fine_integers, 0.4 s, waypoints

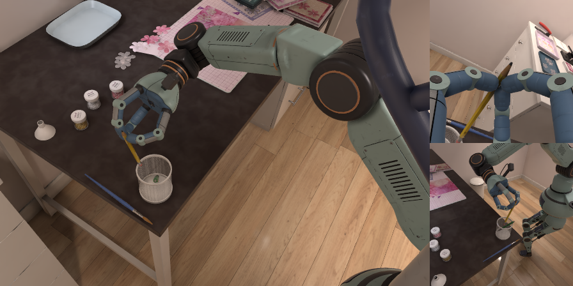R 335 523 1115, -69 69 -24, 71 71 1, 3, tips 0 -12 132, 7 4 133, -7 5 133. Camera -98 486 1685, 56 -19 -81, -22 -97 8
33457,52333,111528,-7025,-17120,-5594,322,0,-1236,13230,687,449,13276,-665,488,13268

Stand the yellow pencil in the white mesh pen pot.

34475,50630,105929,-7020,-17125,-5599,13,0,-645,12842,-206,-52,12578,138,-112,12569
